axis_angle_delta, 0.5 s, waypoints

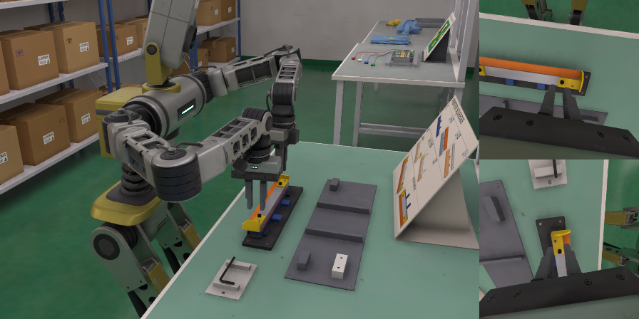R 345 -139 93, 0 0 -100, -100 -8 0, 20. L 352 79 100, 0 -6 -100, 12 99 -6, 16. Base. Camera 652 -1183 650, -29 88 -38, 95 31 -1

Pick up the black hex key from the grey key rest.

right position: -0.9 -11.0 -0.5; rotation: -0.04 0.05 -1.00 3.4; gripper: 2.6
left position: 0.3 -1.8 5.2; rotation: -0.20 0.17 0.97 56.1; gripper: 1.9
base: 0.0 0.0 0.0
